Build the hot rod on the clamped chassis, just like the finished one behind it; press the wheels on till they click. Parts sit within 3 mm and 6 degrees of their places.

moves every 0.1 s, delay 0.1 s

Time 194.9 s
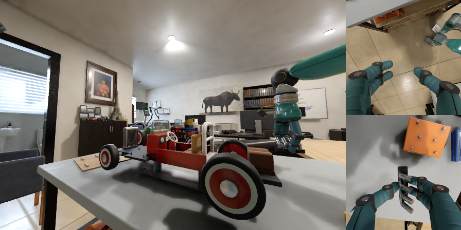C496 R599518348501600499533501594013t500485645i512515646m488514647e624455279 L403484291500600500562500421039t500529645i512472647m488472646e365450232

R463469495500472500500
R450477493500464499500
R443484491500460500500
R440486491500458500500
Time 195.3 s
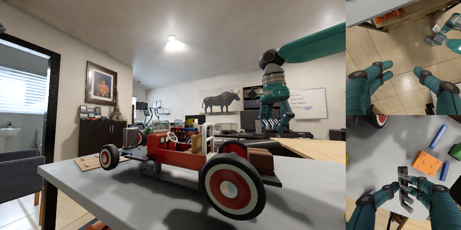C496 R584504346501600500498500600013t500485645i512515646m488514647e621451282 L403484291500600500562500421039t500529645i512472647m488472646e365450232

R440486491500458500500
R439486490499459500500e473491525
R439486490499459500500e469490525
R440486491500459500500e466492525
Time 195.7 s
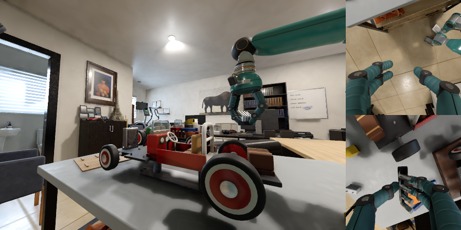C497 R557498342501600500438501579013t500485645i512515646m488514647e611449293 L403484291500600500562500421039t500529645i512472647m488472646e365450232

R440486491500458501500e462493525
R440486491500458501500
R440486491500459500500
R440486491500459500500
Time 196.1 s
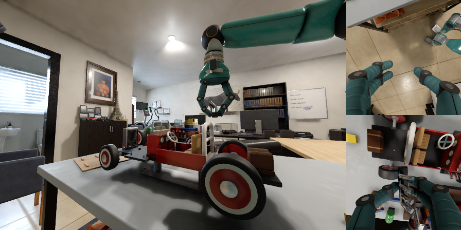C496 R530491339501600500403501526013t500485645i512515646m488514647e594445304 L403484291500600500562500421039t500529645i512472647m488472646e365450232

R440486491499459500500e449493515
R440486491500458500500e446492511
R441486491500458501500e445495508
R442488491500459501500e445499505
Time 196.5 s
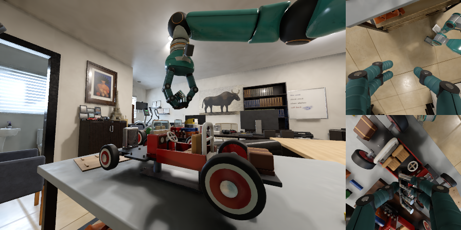C497 R503485335501600500407501464013t500485645i512515646m488514647e571443312 L403484291500600500562500421039t500529645i512472647m488472646e365450232

R446492492500461500500e447499500
R458502494500469500500
R473512496501480500500
R486521498501490501500
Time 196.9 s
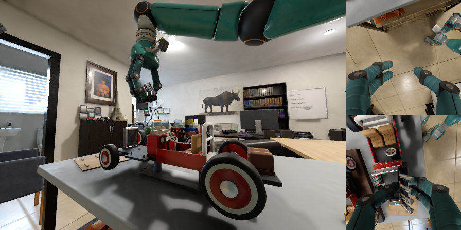C496 R480482332501600499441500420013t500485645i512515646m488514647e549443313 L403484291500600500562500421039t500529645i512472647m488472646e365450232

R494527499500497501500
R498532500
R499532500
R500531500e506512504
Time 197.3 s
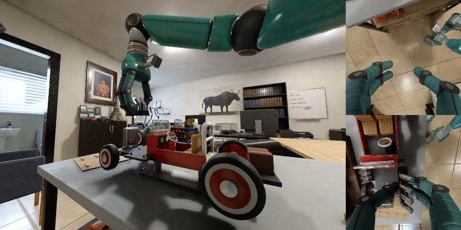C497 R476493332501600500448500414013t500485645i512515646m488514647e547449315 L403484291500600500562500421039t500529645i512472647m488472646e365450232

R501531500
R501530500
R500530500
R500525500
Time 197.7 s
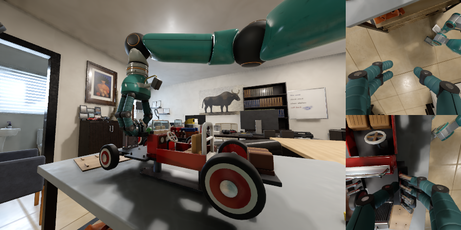C496 R476507332501600500448500415013t500485645i512515646m488514647e548455317 L403484291500600500562500421039t500529645i512472647m488472646e365450232

R500517500
R500508500
hold
R500500500
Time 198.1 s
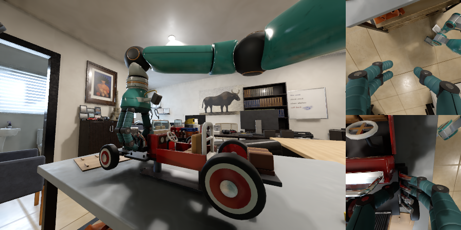C497 R476515332501600500448500414013t500485645i512515646m488514647e549459318 L403484291500600500562500421039t500529645i512472647m488472646e365450232

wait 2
R501501503499499501500
R502502505498498503500
R502505504499498502500
R501507502
